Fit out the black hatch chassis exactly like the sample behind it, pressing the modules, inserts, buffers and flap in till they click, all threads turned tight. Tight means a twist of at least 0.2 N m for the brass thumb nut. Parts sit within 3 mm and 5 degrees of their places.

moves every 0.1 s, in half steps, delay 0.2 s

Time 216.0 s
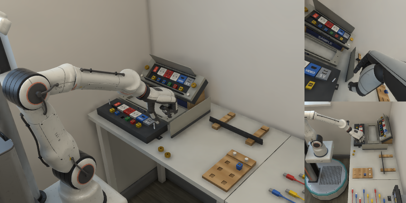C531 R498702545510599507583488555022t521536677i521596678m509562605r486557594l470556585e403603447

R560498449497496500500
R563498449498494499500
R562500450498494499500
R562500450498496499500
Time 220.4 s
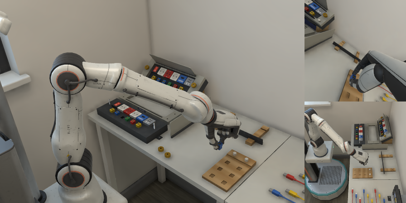C531 R542706510506600504574493567005t522548677i523583678m509564589r486560580l469559573e425602463

R402490576
R402492576502496501500
R400496575
R400500575
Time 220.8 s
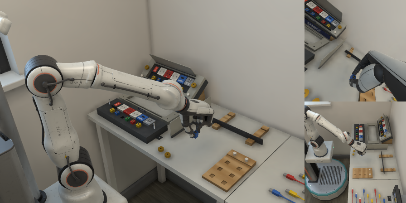C531 R520704527506600504573493568005t522548677i523583678m509564589r486561579l469559572e409602458

R404500573
R407500573502498504500
R409498571
R410500570500498503500
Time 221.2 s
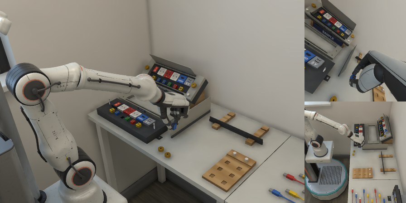C531 R499704542506600504573493568005t522548677i523583678m509564589r486561579l469559572e403603450

R407500573
R403502575
R400502578503498503500
R400502578
